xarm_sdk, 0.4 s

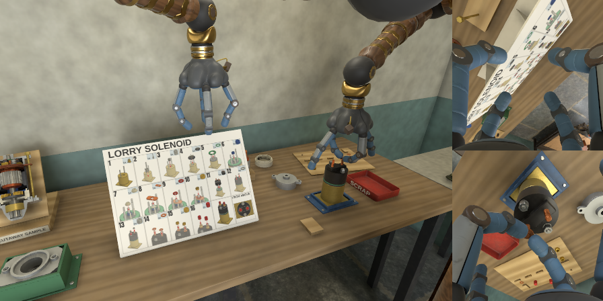R 405 -45 164, -1 0 -100, 100 1 -1, 8, tips 0 -13 163, 121 0 174, 0 15 163, -121 0 174. L 505 384 319, 0 0 -100, -17 -99 0, 83, tips 0 51 179, 52 0 179, 0 -51 178, -52 0 179. Base. Camera -191 553 569, 86 -28 -43, -32 -95 -3
right.set_servo_cartesian([405.3, -45.2, 163.5, -179.7, 0.2, 90.8])
right.set_gripper_position(36)
right.move_thumb(0.0, -13.3, 162.9)
right.move_index(121.3, 0.0, 174.3)
right.move_middle(0.2, 14.6, 163.0)
right.move_ring(-121.3, -0.1, 174.3)
left.set_servo_cartesian([504.6, 384.4, 318.9, -179.9, 0.0, -9.6])
left.set_gripper_position(361)
left.move_thumb(0.0, 51.4, 179.2)
left.move_index(51.7, 0.2, 178.8)
left.move_middle(0.2, -51.3, 178.4)
left.move_ring(-51.6, 0.3, 179.0)
base.move(0.0, 0.0, 0.0)

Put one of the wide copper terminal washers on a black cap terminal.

right.set_servo_cartesian([405.5, -45.2, 147.8, -179.7, 0.1, 90.8])
right.set_gripper_position(0)
right.move_thumb(0.0, -9.9, 160.5)
right.move_index(120.9, 0.0, 174.5)
right.move_middle(0.1, 9.1, 159.5)
right.move_ring(-121.2, -0.1, 174.4)
left.set_servo_cartesian([504.7, 384.2, 318.9, -179.9, 0.0, -9.6])
left.set_gripper_position(362)
left.move_index(51.2, 0.2, 178.7)
left.move_middle(0.2, -51.1, 178.4)
left.move_ring(-51.7, 0.3, 178.9)
base.move(0.1, -0.1, 0.0)
